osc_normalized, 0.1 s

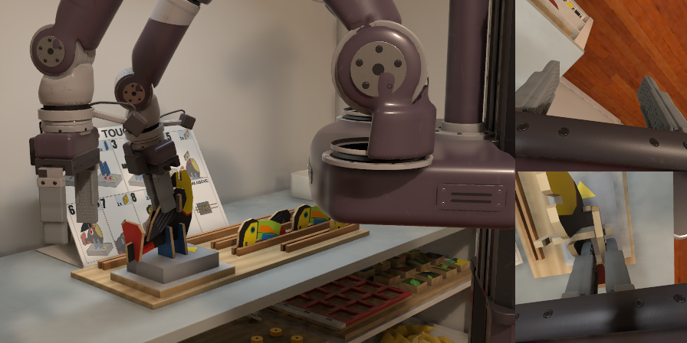R 443 -226 950, -15 -23 -96, -82 57 -1, 15. L 452 175 1017, 0 0 -100, 0 100 0, 94. Base. Camera 73 1065 1267, 15 -97 -19, -99 -15 0

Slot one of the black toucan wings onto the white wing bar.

[0.002, -0.001, 0.003, 0.008, 0.005, -0.001, 0.69, 0.000, 0.000, 0.000, 0.000, 0.000, 0.000, -1.00, 0.000, 0.000, 0.000]
